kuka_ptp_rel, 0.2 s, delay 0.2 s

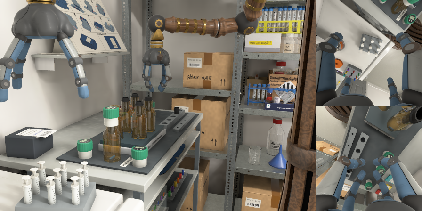R joints 64 47 -99 103 46 -92 50, 591 -256 186, 0 0 -100, 99 -13 0, 40, tips 0 -30 179, 30 0 179, 0 30 179, -30 0 179. L joints 94 58 -102 121 57 -97 118, 476 451 291, 0 0 -100, -1 -100 0, 195, tips 0 110 179, 110 0 179, 0 -110 179, -110 0 179. Torso joints 672. Base. Camera -71 910 398, 48 -85 -22, -87 -49 1

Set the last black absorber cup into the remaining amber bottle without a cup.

R: PTP_REL {A1 4.77, A2 0.48, A3 -2.41, A4 -2.14, A5 -0.30, A6 3.50, A7 -3.85}
R: GRIP(39.7)
